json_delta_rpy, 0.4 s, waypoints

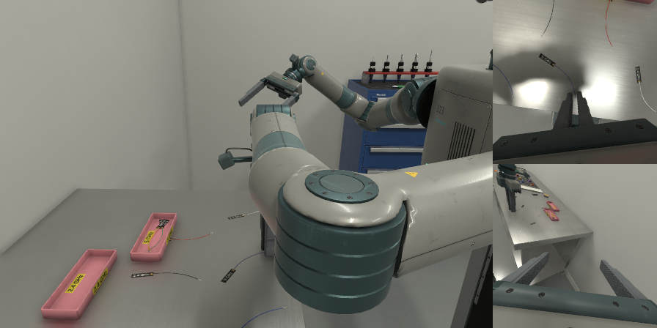R 529 -459 180, 67 56 -49, 72 -65 25, 128. L 500 91 13, 0 0 -100, 29 -96 0, 12. Camera 528 682 425, 3 -93 -36, -100 -3 0

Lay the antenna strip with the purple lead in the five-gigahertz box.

{"right": {"position": {"x": 0.0, "y": 0.3, "z": 0.4}, "rotation": {"roll": -0.1, "pitch": -0.1, "yaw": 0.0}}, "left": {"position": {"x": 0.1, "y": -0.4, "z": -0.9}, "grip": 0.07}}
